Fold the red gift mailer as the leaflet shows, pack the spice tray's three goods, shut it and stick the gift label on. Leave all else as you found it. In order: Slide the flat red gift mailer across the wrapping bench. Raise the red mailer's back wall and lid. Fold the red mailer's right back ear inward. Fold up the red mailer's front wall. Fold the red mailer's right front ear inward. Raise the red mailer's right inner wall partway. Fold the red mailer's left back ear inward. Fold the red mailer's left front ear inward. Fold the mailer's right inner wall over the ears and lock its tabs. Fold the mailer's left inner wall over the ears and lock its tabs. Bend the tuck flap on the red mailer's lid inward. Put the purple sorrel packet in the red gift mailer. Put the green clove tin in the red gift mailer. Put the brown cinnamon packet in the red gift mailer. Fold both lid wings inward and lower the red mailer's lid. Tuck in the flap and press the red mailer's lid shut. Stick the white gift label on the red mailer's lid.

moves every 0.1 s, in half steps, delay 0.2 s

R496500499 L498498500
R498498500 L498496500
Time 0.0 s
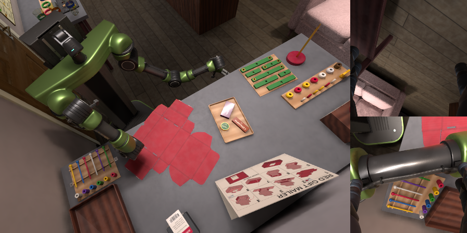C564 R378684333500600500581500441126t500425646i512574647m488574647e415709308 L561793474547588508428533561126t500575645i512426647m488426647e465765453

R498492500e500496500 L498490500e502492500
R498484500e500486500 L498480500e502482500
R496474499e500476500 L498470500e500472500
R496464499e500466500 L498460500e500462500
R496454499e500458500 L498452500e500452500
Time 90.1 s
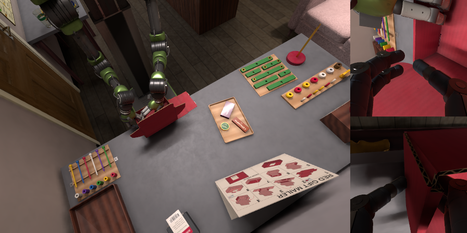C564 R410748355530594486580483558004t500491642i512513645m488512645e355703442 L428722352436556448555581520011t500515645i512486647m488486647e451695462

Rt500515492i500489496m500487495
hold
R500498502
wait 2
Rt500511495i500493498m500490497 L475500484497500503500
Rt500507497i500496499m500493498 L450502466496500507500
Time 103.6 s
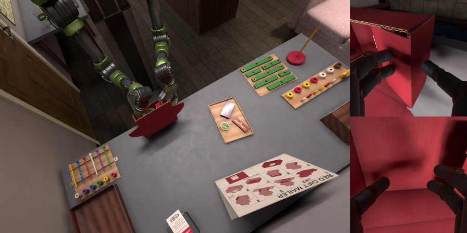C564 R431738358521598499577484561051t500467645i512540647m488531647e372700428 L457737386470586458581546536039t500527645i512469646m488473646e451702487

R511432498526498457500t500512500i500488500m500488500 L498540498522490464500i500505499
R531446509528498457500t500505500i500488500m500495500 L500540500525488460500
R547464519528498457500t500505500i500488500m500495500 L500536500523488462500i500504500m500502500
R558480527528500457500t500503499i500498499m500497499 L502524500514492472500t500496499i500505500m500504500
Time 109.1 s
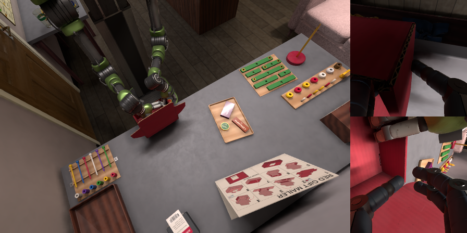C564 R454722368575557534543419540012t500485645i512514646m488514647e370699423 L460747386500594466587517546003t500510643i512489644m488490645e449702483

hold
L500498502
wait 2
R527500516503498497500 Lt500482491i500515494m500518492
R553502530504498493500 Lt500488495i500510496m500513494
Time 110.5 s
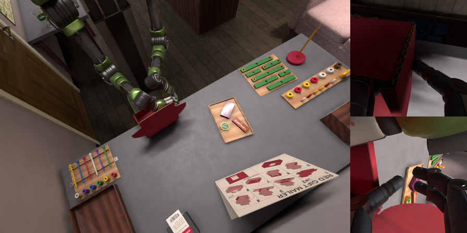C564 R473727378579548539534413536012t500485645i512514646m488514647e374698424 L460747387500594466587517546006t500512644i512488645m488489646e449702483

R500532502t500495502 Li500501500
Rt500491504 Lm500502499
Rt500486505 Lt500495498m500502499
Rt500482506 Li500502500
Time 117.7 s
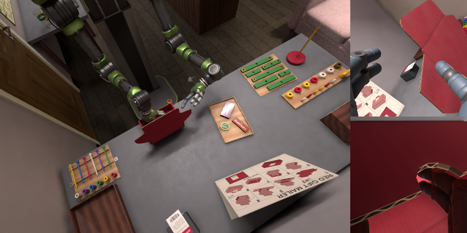C564 R451747359559580497565454561023t500479645i512520646m488520647e368701431 L492696359450487415439576524075t500547645i512455647m488454646e475694468

hold
L477500483500502500500
L456500466
L437500451498504498500
Rt500475504 L430500448498504498500
L426500445498504498500
L429500450499504496500
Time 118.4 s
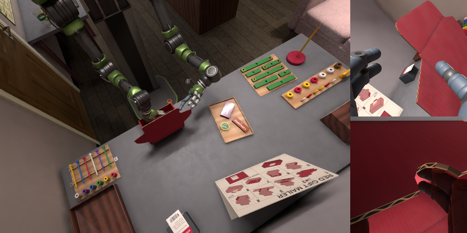C564 R451747359559580497565455561023t500479645i512520646m488520647e368701431 L487696355449486415439576524075t500547645i512455647m488454646e474694467

L446500468491504486500
L464502488485506476500
L480502506478506469500
L489502514475506464500
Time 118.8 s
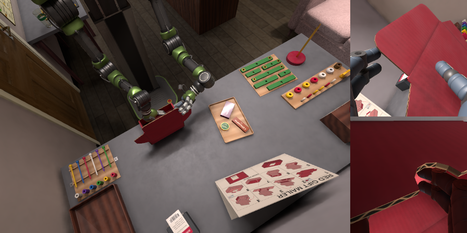C564 R451747359559580497564454561024t500479645i512520646m488520647e368701431 L477696348447486416442578525075t500547645i512455647m488454646e472693463

L492502517474506461500
L492502517472506461500
L492504519474504459500
L492504519474504459500
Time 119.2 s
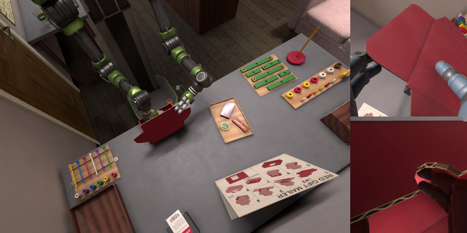C564 R451747359559580497564454561024t500479645i512520646m488520647e368701431 L474696349442486420457589516075t500547645i512454647m488454646e470694465

L494504519476504462500
L494504519478502462500
L496504518479502465500
L498504518480500463500
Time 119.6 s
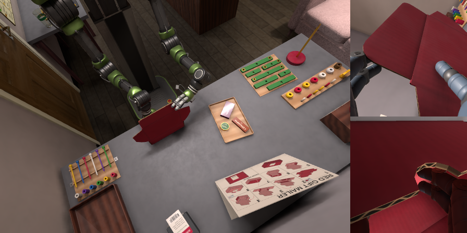C564 R451747359559580497564454561024t500479645i512520646m488520647e368701431 L473697352437488423477597504076t500547645i512454646m488454646e468696468

L498504518480500463500
Rt500475504 L498504518480498463500
L500506516478498460500
L501508515478496460500
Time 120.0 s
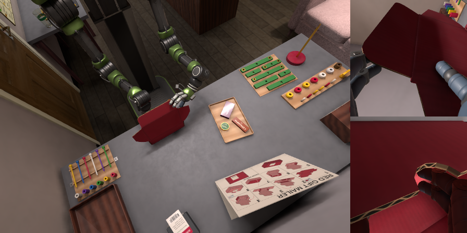C564 R451747359559580497564454561024t500479646i512520646m488520647e368701431 L472697355434492425495600494076t500547645i512453646m488454646e466697471

L503510513477496458500
L503512513477496458500
Rt500475503 L504516511478496460500t500501501
L504518509480494463500i500502500
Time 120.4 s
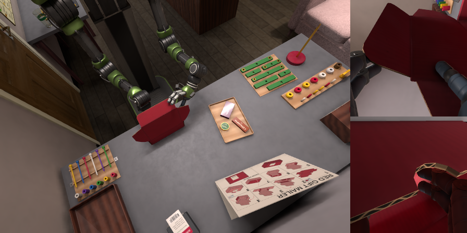C564 R451747359560580497564454561024t500479646i512520646m488520647e368701431 L472698358433497425513598484076t500547645i512453647m488454646e464699475

L504520509481494465500
L505524507483494466500t500504500
L507536504486494470500
L509546496493494476500t500506499i500503500
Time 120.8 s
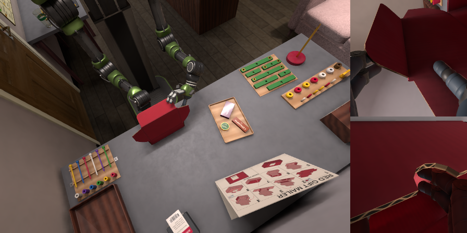C564 R451747359560580497564454561024t500479646i512520646m488520647e368701431 L472701360435502424532591475073t500544646i512453647m488454646e461700480

L511546486502494490500t500507499
L511540476513496507500t500508499i500506500
L513532468520498519500i500508500
L514528466523500526500t500505500i500509500
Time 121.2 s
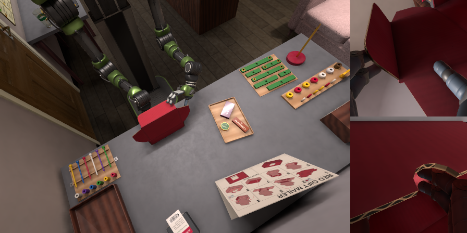C564 R451747359560580497564454562024t500479646i512520646m488520647e368701431 L473706360437506422543586472076t500545646i512449646m488454646e459701482

L512524466525500528500t500501500i500504500m500501500
L511522468525500528500t500493500i500505500m500505500
L511520470525500528500t500487500i500509501m500510500
L508518471525500526500t500481498i500514500m500516499
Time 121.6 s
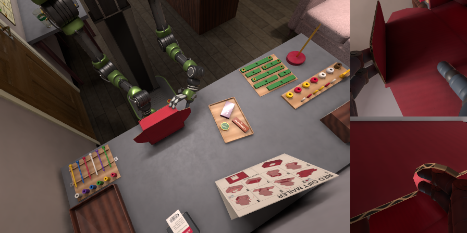C564 R451747359560580497564454562024t500479646i512520646m488520647e368701431 L475709357437507423535591480081t500549645i512449646m488453646e462699477

Rt500476502 L507516479520500519500t500504500i500504500m500503500
L503510488512500511500
L498498502499500496500t500512501m500503501
L493482513487500483500
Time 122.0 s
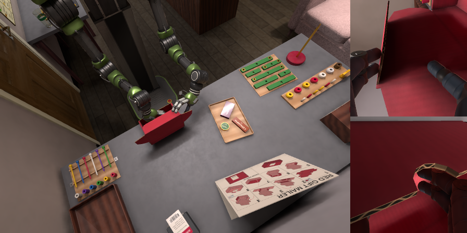C564 R451747359560580497564454562024t500479646i512520646m488520647e368701431 L477711352436508424521597492064t500535645i512456647m488452646e466697470

L491470521479500475500i500502500m500508501
L494462527475500472500i500503500
Rt500476504 L512452539482500480500i500504500m500506500
R496514501 L535446557m500502500
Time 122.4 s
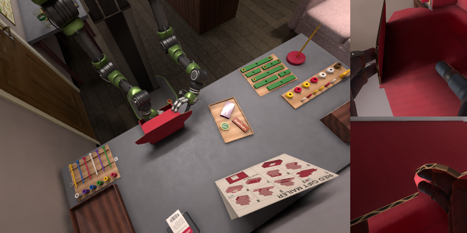C564 R451747359559580497564454561024t500479645i512520646m488520647e368701431 L477710353436508423526596489078t500547646i512451646m488452647e465698472

R496490501 L553450577499504494500i500505500m500498500
R494462501 L556462596505510497500
R484442500505500497500 L556470607509516498500i500502500
R473430502506498491500t500486501 L555474614511518496500i500499500
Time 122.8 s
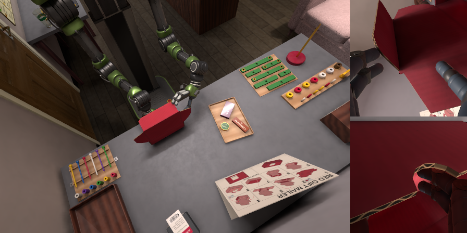C564 R451747359560580497564454561026t500477646i512520646m488520647e368701431 L480702361437508423535592482075t500547646i512454646m488457647e464700478

R452418502507496485500t500507499 L554474618511520496500i500498500
R434412502510496482500t500519498 L550476616511518498500
R414412499511494480500t500520497 L536482586508514500500
R404418497513494480500t500514497 L519490551
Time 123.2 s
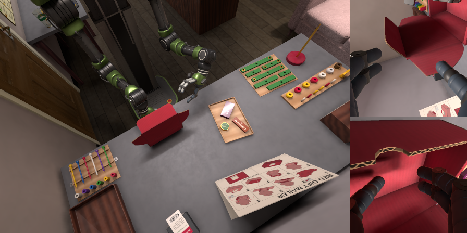C564 R448738359562579500563451560045t500458649i512520646m488520647e366701432 L489698377431513429535592484075t500547646i512455646m488455647e466700481

R403426495511494480500 L507496522
R407434494510494482500
R419446494509494486500t500501500
R435456496506496489500
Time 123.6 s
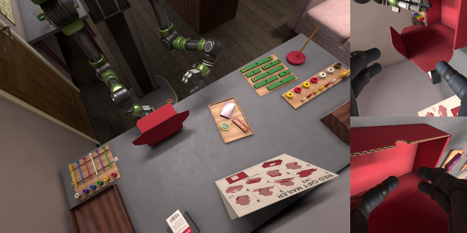C564 R435725359569572506556441559025t500478646i512520646m488520647e361702434 L494696388428516433534593485076t500547646i512454646m488455647e468700483

R457472499
R477484501503498497500
hold
R496498501
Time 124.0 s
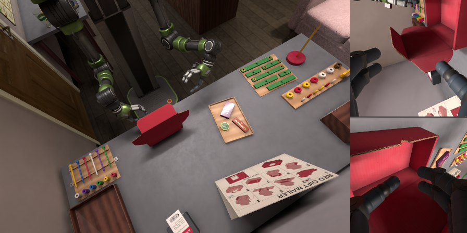C564 R424717358574567510550435558024t500479645i512520646m488520647e358702435 L494696388427516433534593485076t500547646i512454646m488455647e468700483

hold
hold
hold
hold
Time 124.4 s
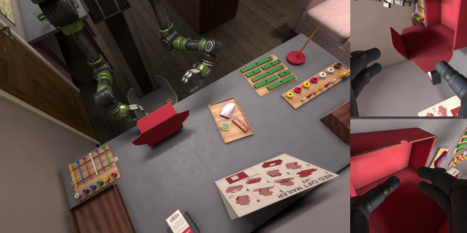C564 R423716358574566511549435557024t500479645i512520646m488520647e358702434 L494696388427516433534593485076t500547646i512454646m488455647e468700483

hold
R498502502 L500498502
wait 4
R500494502 L500496502
R500482500e500484498 L500484502e500484500
R500464500e500466498 L500466502e500466500
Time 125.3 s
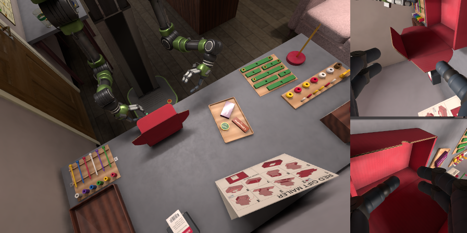C564 R423717358574566511549435557024t500479645i512520646m488520647e358702434 L494696388427516433534593485076t500547646i512454646m488455647e468700483

R500446500e500450498 L500446502e500450498
R498432502e501442496 L499430504e503442497
R498430502e501440496 L497428503e503440497
R498432502e501440496 L498432502e503440497
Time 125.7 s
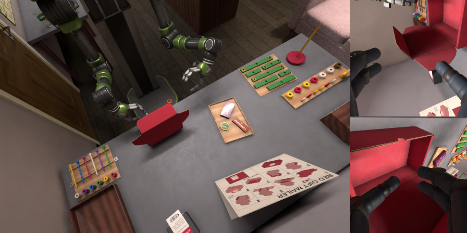C564 R423713358574566511549435557024t500479645i512520646m488520647e358699434 L494692388427516433534593485076t500547646i512454646m488455647e468696482

R500438502e500440498 L498438502e500440498
R500440502e500440500 L500440500e500440498
R500444502e500440502 L500444502e500440500
R500454502e497442505 L500454502e498442502
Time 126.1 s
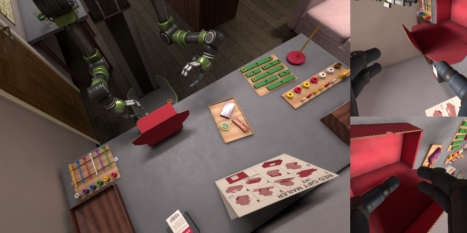C564 R423702358574566511549435557024t500479645i512520646m488520647e358690434 L494682388427516433534593485076t500547646i512454646m488455647e469687482

R498470502 L498470502
hold
L498494502
hold
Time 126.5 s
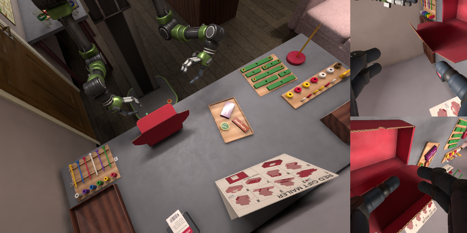C564 R423695358574566511549435558024t500479645i512520646m488520647e358681434 L494674388427516433534593485076t500547646i512454646m488455647e468678482

hold
R479498485498502498500 L512508509502504490500t500497500i500502500m500501500
R458498468497502493500 L525520518504506482500t500489499i500509500m500508499
R428498445494504490500 L543536528506510471500t500496500i500503500m500502500
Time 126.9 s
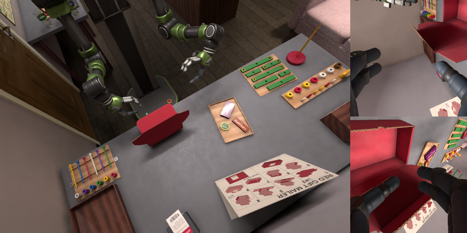C564 R423694358574566511549435557024t500479645i512520646m488520647e358680434 L494674388427516433534593485076t500547646i512454646m488455647e468677483

R406500432492504488500 L556548535510514463500t500487499i500511500m500510499
R388502430492506488500 L563556539511516457500t500504500i500498500m500498500
R377508438492506488500 L567558541512518454500i500497500
R367516460490506488500 L569560542512518454500
